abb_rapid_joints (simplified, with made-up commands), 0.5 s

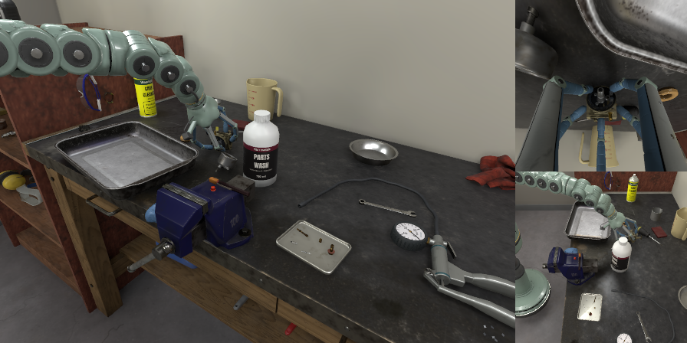R joints 14 31 14 1 23 17 -73, 746 -387 35, 57 -13 -81, 77 42 47, 60, tips 0 -36 192, 36 -12 192, 22 30 192, -22 30 192, -34 -11 192. Torso joints 228. Camera -115 -677 456, 84 16 -51, 21 -98 3
MoveAbsJ [13.8,31.5,13.6,1.0,22.8,17.2,-72.7], v10, fine, tool0;
g_MoveTo 60.5;
Set_thumb [0.0,-35.6,191.6];
Set_index [35.7,-11.6,191.6];
Set_middle [21.5,29.7,191.6];
Set_ring [-21.7,29.9,191.5];
Set_little [-34.1,-11.1,191.5];
Set_torso [227.6];

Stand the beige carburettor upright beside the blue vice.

g_MoveTo 36.3;
Set_thumb [0.0,-17.8,187.9];
Set_index [15.8,-5.6,186.8];
Set_middle [8.0,10.9,186.0];
Set_ring [-8.5,11.8,186.0];
Set_little [-12.9,-3.7,185.9];
